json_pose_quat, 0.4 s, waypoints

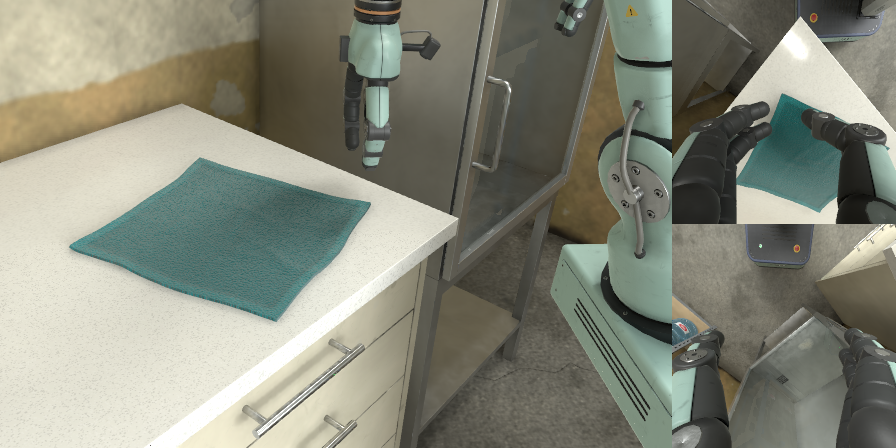R 528 60 1153, 0 0 -100, 0 100 0, 152, tips 0 -92 177, 15 90 178, -15 90 178. L 371 479 1013, 0 0 -100, -100 -3 0, 40, tips 0 34 176, 15 -28 177, -15 -28 177. Camera -496 635 1417, 85 -12 -52, -10 -99 5
{"right": {"position": [0.528, 0.060, 1.153], "rotation": [0.000, 0.001, 1.000, 0.000], "gripper": 0.152, "thumb": [0.000, -0.092, 0.177], "index": [0.015, 0.090, 0.178], "middle": [-0.015, 0.090, 0.178]}, "left": {"position": [0.371, 0.479, 1.013], "rotation": [0.001, 0.716, -0.698, 0.001], "gripper": 0.040, "thumb": [0.000, 0.034, 0.176], "index": [0.015, -0.028, 0.177], "middle": [-0.015, -0.028, 0.177]}}

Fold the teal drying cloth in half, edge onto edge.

{"left": {"position": [0.374, 0.485, 0.994], "rotation": [0.002, 0.603, -0.798, 0.001], "thumb": [0.000, 0.032, 0.176], "index": [0.015, -0.030, 0.178], "middle": [-0.015, -0.030, 0.178]}}
